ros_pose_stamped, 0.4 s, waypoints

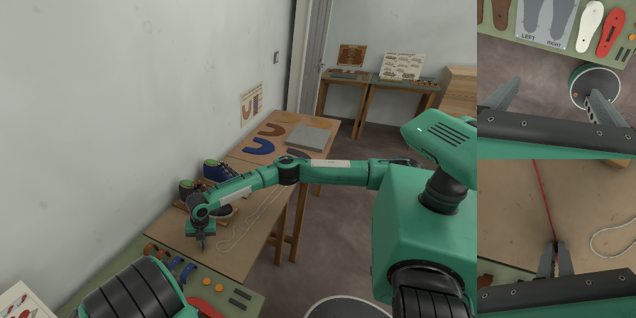R 710 92 12, 1 1 -100, -89 -46 -1, 7. L 456 533 367, 0 0 -100, 0 -100 0, 110. Base. Camera 314 599 817, 35 -76 -54, -91 -41 -2
right_pose: {position: {x: 0.7103, y: 0.0915, z: 0.0123}, orientation: {x: -0.854, y: 0.521, z: 0.001, w: 0.008}}
right_gripper: {position: 0.0068}
left_pose: {position: {x: 0.4557, y: 0.5333, z: 0.3672}, orientation: {x: 1.000, y: 0.000, z: -0.001, w: 0.001}}
left_gripper: {position: 0.1100}
base: {forward: 0.0000, left: 0.0000, turn_left: 0.000}

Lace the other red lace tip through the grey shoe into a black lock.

right_pose: {position: {x: 0.7096, y: 0.0928, z: 0.0165}, orientation: {x: -0.854, y: 0.521, z: 0.002, w: 0.006}}
right_gripper: {position: 0.0000}
left_pose: {position: {x: 0.4557, y: 0.5330, z: 0.3673}, orientation: {x: 1.000, y: 0.000, z: -0.001, w: 0.000}}
base: {forward: 0.0000, left: -0.0002, turn_left: 0.000}
